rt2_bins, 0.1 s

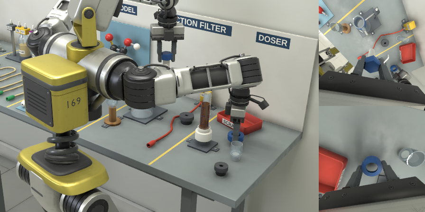R 530 -192 42, -1 0 -100, -84 -55 1, 55. L 440 71 273, 0 0 -100, 81 -59 1, 36. Base. Camera -757 -1086 884, 64 63 -43, 71 -70 3

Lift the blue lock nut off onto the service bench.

0 128 128 123 128 129 126 155 128 128 128 128 128 128 255 128 128 128
